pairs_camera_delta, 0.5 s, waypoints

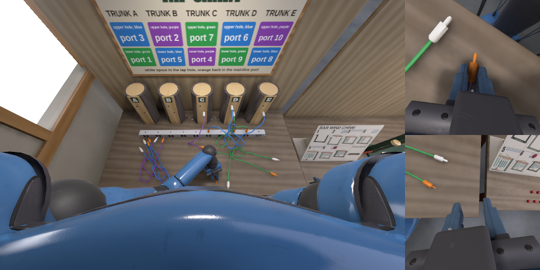R 550 203 623, 22 -5 98, 91 -34 -22, 36. L 77 271 841, 18 82 55, -93 33 -18, 18. Base. Head 0 62. Camera 1738, 0 -47 -88

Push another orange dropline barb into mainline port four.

R: position x=+0 y=-1 z=+0 | L: position x=+0 y=-9 z=-18 rotation rx=+0.2 ry=+0.4 rz=+0.7 grip=-17 | base forward=+1 left=+0 turn_left=+0.0
